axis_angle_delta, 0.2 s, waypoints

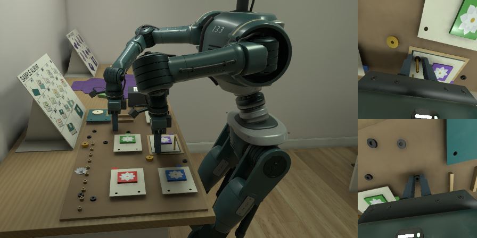R 449 -162 22, 1 0 -100, -3 -100 0, 15. L 303 45 28, 0 -1 -100, -2 -100 1, 28. Base. Camera 414 1057 527, -17 -92 -36, -99 17 3

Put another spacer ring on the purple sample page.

right position: 0.0 0.0 0.2; gripper: 1.1
left position: 0.0 0.0 2.5; rotation: -0.51 -0.47 0.72 0.1; gripper: 6.8
base: 0.0 0.0 0.0
